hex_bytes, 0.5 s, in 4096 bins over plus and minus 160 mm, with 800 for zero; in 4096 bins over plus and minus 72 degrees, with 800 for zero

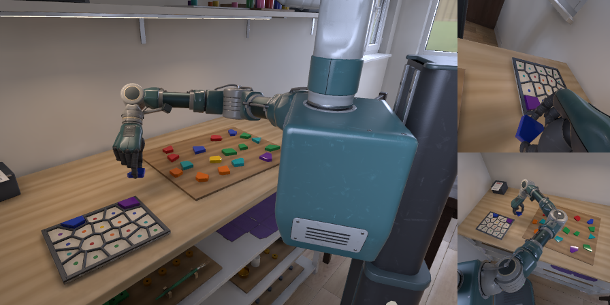R -266 432 786, 0 100 -1, 3 -1 -100, 23, tips 15 20 124, 15 72 125, 6 45 63, -10 42 56, -22 42 51. Base. Camera 503, 1 42 91, 100 -2 0

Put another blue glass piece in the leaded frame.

655C4B86F80D8014ACEAF800800800800800800800800800800800800800800800800800800
